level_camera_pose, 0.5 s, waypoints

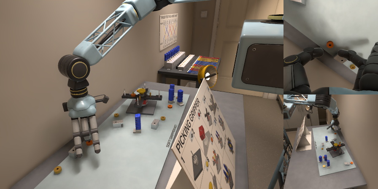R -237 441 579, 0 100 0, 30 0 -95, 38, tips 0 -32 158, 30 123 158, 0 29 160, -30 123 159. Camera 505, -2 43 90, 100 4 0
R441610395500600500530500405038t500500500i500500500m500500500r500500500

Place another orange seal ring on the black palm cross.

R440622395500600500531500405038t500501500i500502498r500502498
